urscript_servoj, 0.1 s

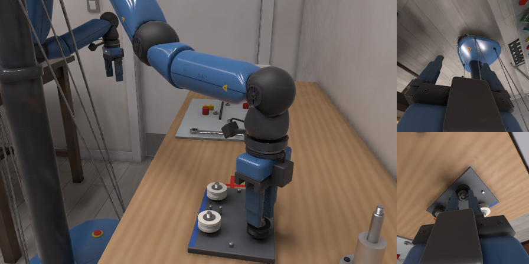R joints 87 38 52 0 -91 -8, 111 -787 62, 0 0 -100, -98 -19 0, 26. L joints 10 -24 134 0 -111 -10, 276 250 87, 0 0 -100, 0 -100 0, 94. Torso joints 777. Base. Camera -268 -1132 427, 54 75 -38, 81 -58 0
servoj([1.5159, 0.6714, 0.9072, -0.0006, -1.5800, -0.1318]) # right
rq_move(184) # right
servoj([0.1732, -0.4113, 2.3413, -0.0001, -1.9302, -0.1731]) # left
rq_move(0) # left
set_torso([0.777])
set_base([0.000, 0.000, 0.0000])

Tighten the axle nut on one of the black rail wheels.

servoj([1.5156, 0.6717, 0.9057, -0.0012, -1.5783, -0.6375]) # right
set_base([0.000, 0.000, -0.0002])
